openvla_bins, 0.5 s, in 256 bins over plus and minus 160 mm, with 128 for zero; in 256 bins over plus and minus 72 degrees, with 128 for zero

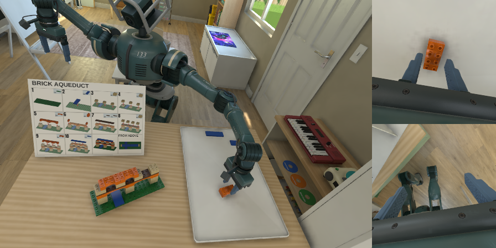R -559 -304 879, -17 73 66, -89 -40 22, 110. L 172 243 796, -18 73 66, -39 -67 64, 43. Base. Camera 1526, 17 -73 -66

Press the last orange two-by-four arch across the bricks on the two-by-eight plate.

128 128 128 128 128 128 255 129 129 129 128 128 128 99 128 128 128
